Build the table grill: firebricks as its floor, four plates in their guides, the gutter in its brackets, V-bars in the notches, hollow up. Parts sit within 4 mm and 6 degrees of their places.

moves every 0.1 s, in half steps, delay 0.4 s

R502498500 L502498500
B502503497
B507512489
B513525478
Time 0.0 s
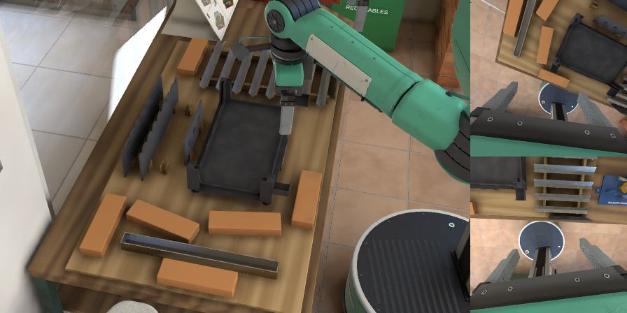C545 R579715584501600500499500600110e590672675 L528703480500600499499501600110e594661416

R498500494 B520536468
B526545461
B529550456
B531553453
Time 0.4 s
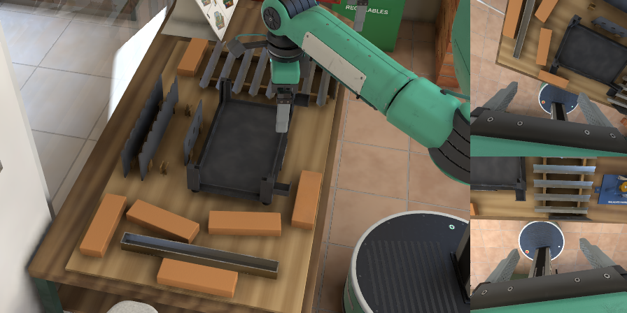C545 R577715583500600500504500600110e591672673 L522702481500600499504501600110e587661414

B531552452
B529549455
B524543461
B519534469
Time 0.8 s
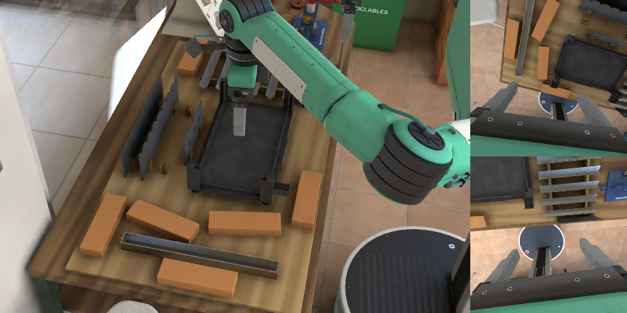C545 R570715574501600500515499599110e596672662 L503703479501600499515501599110e558661405

B513524479
B507512489
hold
hold
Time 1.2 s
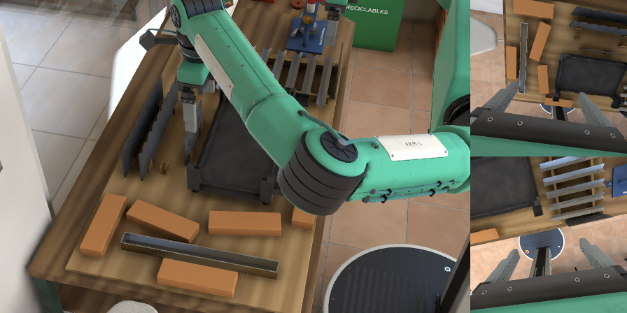C545 R562715567501600500528499596110e599672652 L484703481501600499528501596110e531661402

hold
hold
hold
hold
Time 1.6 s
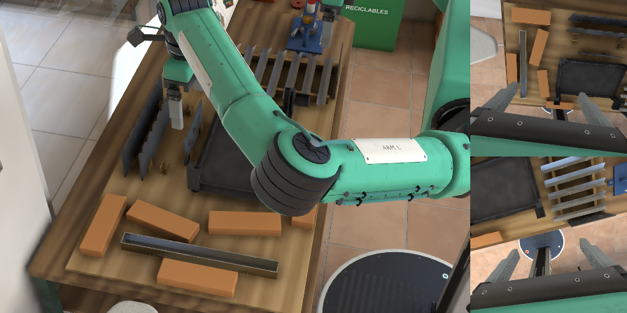C545 R563715568501600500529500596110e600672651 L483703482500600499529501596110e527661402

hold
hold
R501506487500508500460 L493508498500492500460
R497514472500516500460 L482520495500482500460
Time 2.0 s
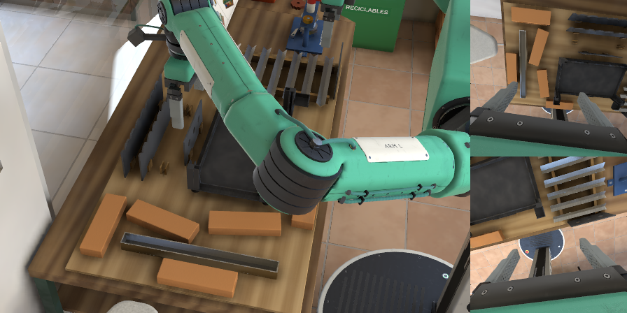C545 R562715567501600500529500596110e600672651 L483703482500600499529501596110e527661401

R490524457500524500460 L471534491500474500462
R490528447500528500500 L466542488500468500500
R491530442500532500500 L464544489500464500500
R490530441499532502500e450490460 L464542489500464500500
